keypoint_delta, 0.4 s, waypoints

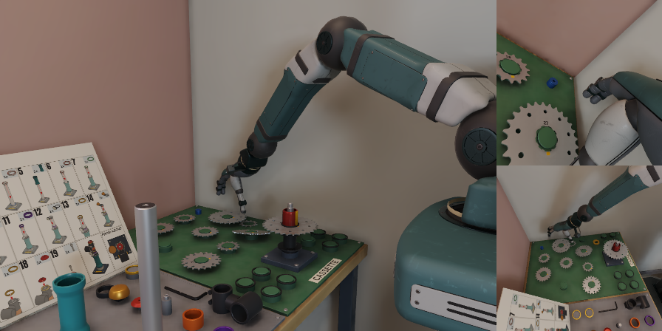R -53 347 1147, -8 99 13, -52 -15 84, 96, tips 13 -21 118, 21 114 119, 4 116 120. Base. Camera 405, 0 20 98, 100 1 0

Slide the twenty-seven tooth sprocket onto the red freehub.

R504502503497501503498497503t502498499i500503498m500502499 B500500500
